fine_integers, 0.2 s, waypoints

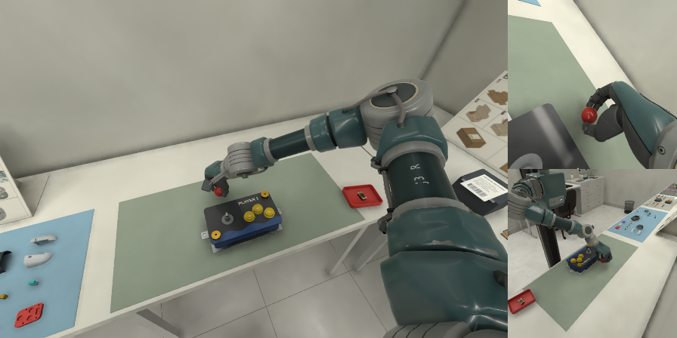R 590 -77 47, 0 0 -100, 89 46 0, 28, tips 14 24 124, 23 67 125, 6 67 125, -9 40 61, -21 39 55. Base. Head -20 46. Camera 130 -31 609, 65 -24 -72, -34 -94 0
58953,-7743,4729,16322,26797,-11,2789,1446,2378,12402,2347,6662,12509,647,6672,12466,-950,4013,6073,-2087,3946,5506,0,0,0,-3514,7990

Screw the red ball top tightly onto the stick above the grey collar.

57030,-7819,8282,16142,26935,-27,1331,1558,3332,12217,2310,6110,12401,641,6336,12371,-952,4019,5846,-2070,3953,5375,2,1,-3,-3520,7989
